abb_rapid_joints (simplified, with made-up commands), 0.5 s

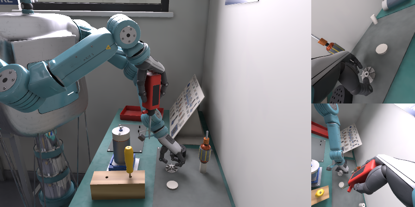R joints 73 9 -44 73 68 -86 -19, 542 -7 382, 0 0 -100, 37 93 0, 36, tips 15 19 124, 24 70 126, 7 70 125. L joints 61 21 -101 62 27 -41 80, 557 153 18, 0 0 -100, -100 -1 0, 21, tips 17 -22 107, 17 -71 107, 6 -44 74. Torso joints 434. Base. Camera 832 -574 619, -40 83 -38, 90 44 1
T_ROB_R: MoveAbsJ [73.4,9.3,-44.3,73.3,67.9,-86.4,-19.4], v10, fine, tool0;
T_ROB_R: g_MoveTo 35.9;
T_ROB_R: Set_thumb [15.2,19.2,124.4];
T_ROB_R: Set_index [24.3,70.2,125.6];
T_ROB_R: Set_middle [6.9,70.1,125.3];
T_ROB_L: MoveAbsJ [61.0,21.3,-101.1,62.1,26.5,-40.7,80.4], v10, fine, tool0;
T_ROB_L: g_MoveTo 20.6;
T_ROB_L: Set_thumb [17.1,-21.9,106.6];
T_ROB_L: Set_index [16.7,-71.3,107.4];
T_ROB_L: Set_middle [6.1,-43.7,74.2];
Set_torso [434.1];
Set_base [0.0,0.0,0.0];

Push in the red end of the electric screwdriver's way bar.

T_ROB_R: MoveAbsJ [73.4,9.4,-44.2,73.3,68.0,-86.4,-19.4], v10, fine, tool0;
T_ROB_R: g_MoveTo 21.0;
T_ROB_R: Set_thumb [17.5,50.6,115.2];
T_ROB_R: Set_index [22.6,56.3,122.2];
T_ROB_R: Set_middle [5.8,53.1,118.3];
T_ROB_L: MoveAbsJ [67.6,35.0,-101.1,85.0,28.3,-49.9,80.8], v200, fine, tool0;
T_ROB_L: Set_thumb [17.0,-21.8,106.6];
T_ROB_L: Set_index [16.8,-71.8,107.5];
T_ROB_L: Set_middle [6.1,-43.3,73.5];
Set_base [-0.1,0.2,0.0];
